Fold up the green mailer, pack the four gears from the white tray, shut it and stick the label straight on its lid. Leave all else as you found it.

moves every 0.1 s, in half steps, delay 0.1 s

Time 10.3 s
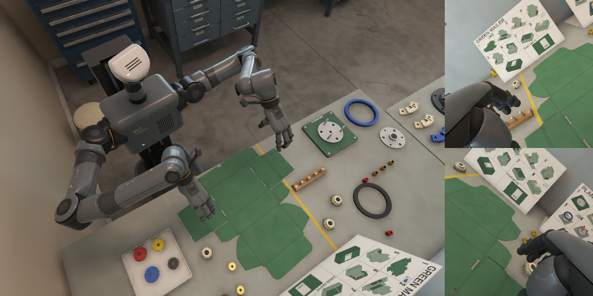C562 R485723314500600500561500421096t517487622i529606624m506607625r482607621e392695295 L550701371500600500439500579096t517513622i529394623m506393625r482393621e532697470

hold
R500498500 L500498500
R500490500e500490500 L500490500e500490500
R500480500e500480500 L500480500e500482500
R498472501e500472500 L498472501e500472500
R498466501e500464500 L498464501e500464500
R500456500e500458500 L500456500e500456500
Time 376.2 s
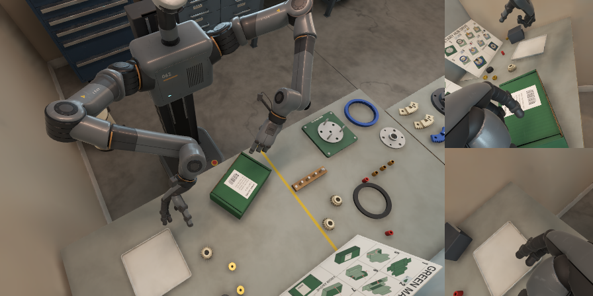C562 R470704292521555419421558519088t517494624i528599625m506599625r487541566e399639342 L540714368486599505537500593038t516491623i527416625m506456575r487460566e573639468

R500496500t500497499i500503500m500504500 L547480512
R500496500 L546480513t501505500i501495500
R500496500t500497499i500503499m500504500 L547480512
R501496502 L547480510t500505500i500495500
R500496500 L535484508t500504500
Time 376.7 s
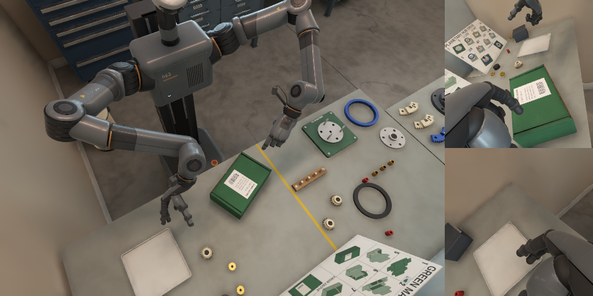C562 R470703292521555419421558519096t517491623i529603625m506603625r487541566e399639342 L552708371486599505537500593048t517498623i528409625m506456575r487460566e573641475

R500498500 L517492504
L503498501
hold
hold
hold
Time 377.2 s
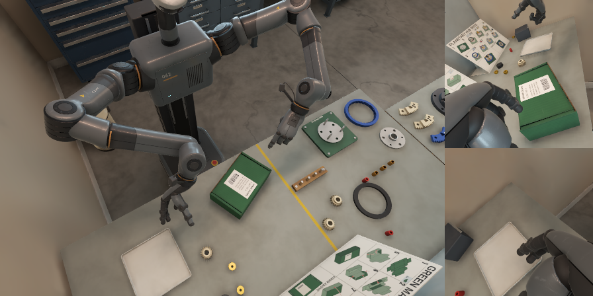C562 R470703292521555419421558519096t517489622i529604624m506605625r487541566e399639342 L557706372486599506537500593054t517501623i528406625m506456575r487460566e573642476

hold
R497498503
hold
R499498503
hold
hold
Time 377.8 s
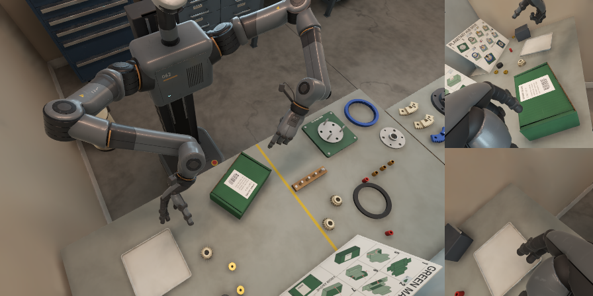C562 R469702292521555419421559519096t517489622i529604624m506605625r487541566e398639343 L557706372486599506537500593054t517501623i528406625m506456575r487460566e573642476

hold
hold
hold
hold
hold
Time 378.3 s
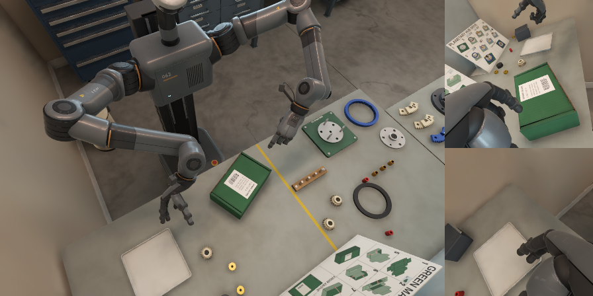C562 R469702292521555419421558519096t517489622i529604624m506605625r487541566e398639343 L557706372486599506537500593054t517501623i528406625m506456575r487460566e573642476

hold
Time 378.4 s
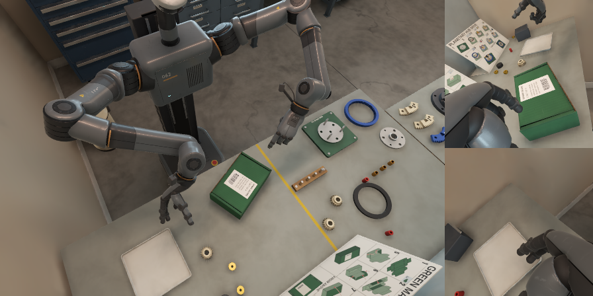C562 R469702292521555419421558519096t517489622i529604624m506605625r487541566e398639343 L557706372486599506537500593054t517501623i528406625m506456575r487460566e573642476

hold
hold
hold
hold
hold
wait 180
done
